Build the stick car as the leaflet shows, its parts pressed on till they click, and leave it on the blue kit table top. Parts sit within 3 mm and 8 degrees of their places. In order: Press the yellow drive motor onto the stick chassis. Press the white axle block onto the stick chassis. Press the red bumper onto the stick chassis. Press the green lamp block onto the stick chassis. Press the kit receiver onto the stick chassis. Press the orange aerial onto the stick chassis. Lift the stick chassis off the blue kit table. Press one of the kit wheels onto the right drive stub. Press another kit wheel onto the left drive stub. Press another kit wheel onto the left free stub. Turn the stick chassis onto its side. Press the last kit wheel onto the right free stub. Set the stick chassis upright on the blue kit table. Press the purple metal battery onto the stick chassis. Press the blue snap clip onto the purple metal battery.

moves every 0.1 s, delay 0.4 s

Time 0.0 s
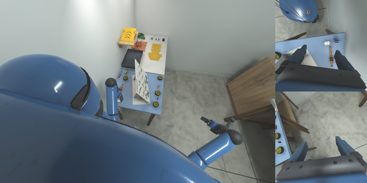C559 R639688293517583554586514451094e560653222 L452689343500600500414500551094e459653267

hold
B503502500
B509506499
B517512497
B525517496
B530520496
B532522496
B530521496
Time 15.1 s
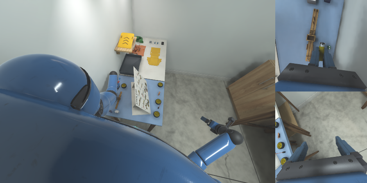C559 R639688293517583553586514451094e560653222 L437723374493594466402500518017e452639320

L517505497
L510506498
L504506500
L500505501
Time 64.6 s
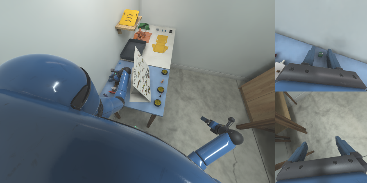C559 R638688293517583553586514451094e560653222 L426685394418557507509500600025e464644311

hold
hold
hold
hold
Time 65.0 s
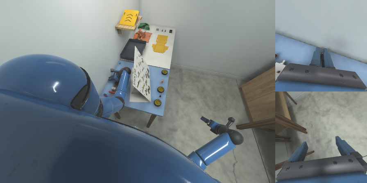C559 R638688293517583554586514451094e560653222 L426685394418557507509500600013e464645311

L501490499
L504482499502498498500
L508482500510487493500
L511486501517475487500
L513491503521469483500
L514496504523467482500
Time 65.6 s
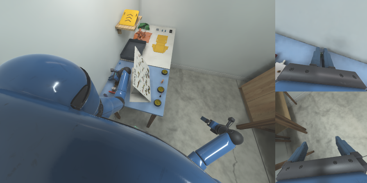C559 R638688293517583553586514451094e560653222 L426683394418557507509500600013e464645311

L515498504524467482500
L515497504524467481500
L515497505524467481500
L514497506523466481500
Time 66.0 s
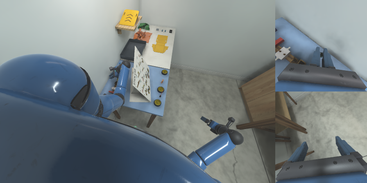C559 R638688293517583554586514451094e560653222 L431677395429570498475478594013e464642317

L514497507522466482500
L514496507521465482500
L515496506518464481500
L515496506515463479500
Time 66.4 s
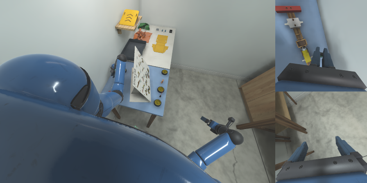C559 R638688293517583554586514451094e560653222 L438676397453588497426463557013e461640320

L515496506512462479500
L514497505509461478500
L514497505506462477500
L514496504503462475500
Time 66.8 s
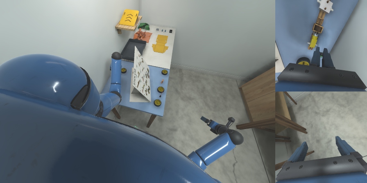C559 R638688293517583553586514451094e560653222 L445675400482598510402483491013e457641318

L514496504501463474500
L514496504499464474500
L514496505497464473500
L513496505497465472500
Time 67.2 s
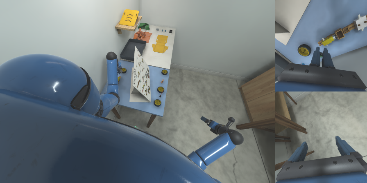C559 R638688293517583554586514451094e560653222 L451673402504598518419514443013e455642316

L513496504496466471500
L512495505496466470500
L511495505496466470500
L510494506496467472500
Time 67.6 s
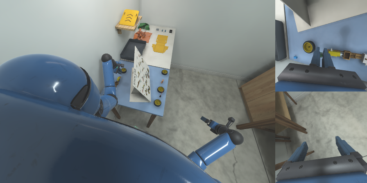C559 R638688293517583554586514451094e560653222 L458671405533590529480537409013e451644312

L509495505496470475500
L507496505496474478500
L505497503497481484500
L503498502499488490500
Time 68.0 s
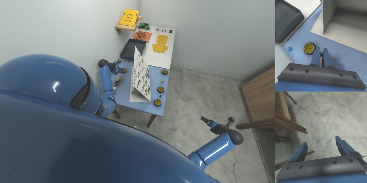C559 R639688293517583553586514451094e560653222 L463669407551572547543525413013e451648303

L502499501500493494500
L501499501500496496500
hold
hold
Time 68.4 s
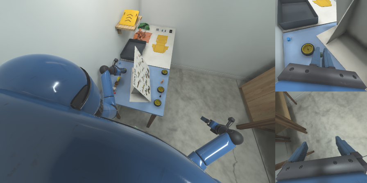C559 R638688293517583553586514451094e560653222 L466668409552561560573505432013e453650297

B500499500
B501493505
B503483515
L502499499 B505471526
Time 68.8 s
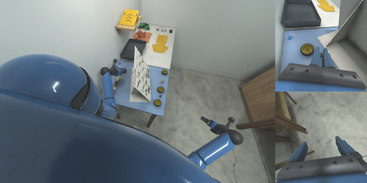C559 R638688293517583553586514451094e560653222 L466667409551557564578500438013e454650295

B507460535
B510450542
B512444548
B513440552
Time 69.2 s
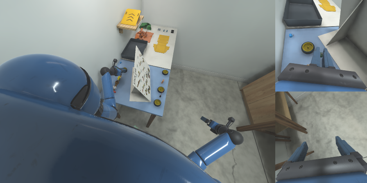C559 R639688292517583553586514451094e560653221 L467668409552557564578499437013e454650296

B513440554
B513441553
B512444550
B510449545
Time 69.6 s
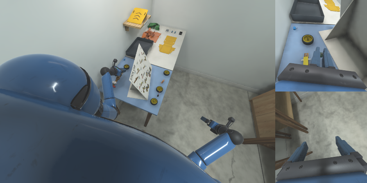C559 R638688293517583554586514451094e557653222 L466667409551557564578500437013e452650298

B508457538
B506468528
B504479518
B501491508
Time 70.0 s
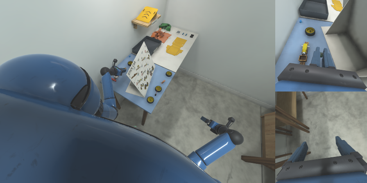C559 R638688293517583554586514451094e557653222 L466667409551557564578500437013e452650297

hold
hold
hold
hold
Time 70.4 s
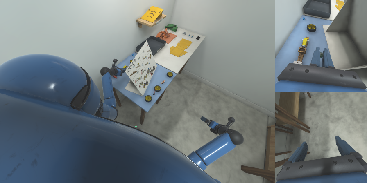C559 R638689293516583554586515451094e559653222 L466667409551557564578500437013e452650295

hold
L496506502
L490514505
L487518506
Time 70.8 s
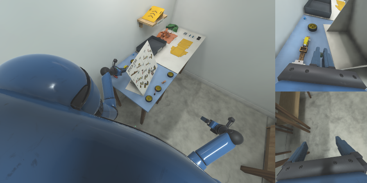C559 R639688293517583553586514451094e561653222 L466667409551557564578500437013e454650295

L486519506
L489516505
L494510504500499501500
L496506502
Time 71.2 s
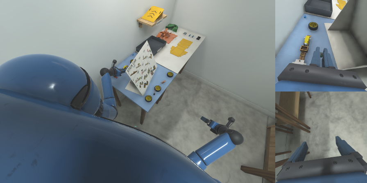C559 R638688293517583554586514451094e560653222 L464671411552557564578500437013e453650296

L497503501
hold
L499500500
L500501500
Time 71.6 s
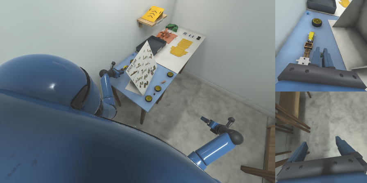C559 R638688293517583553586514451094e560653222 L460678413551557564578500438013e451649298

hold
hold
hold
hold
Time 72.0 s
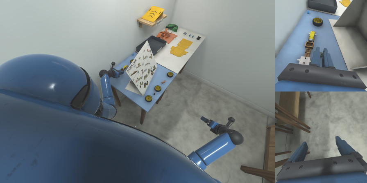C559 R639688293517583553586514451094e560653222 L459678413551558564578500438013e451649298

hold
hold
L499499501
L498499501
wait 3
L497501505497500500500
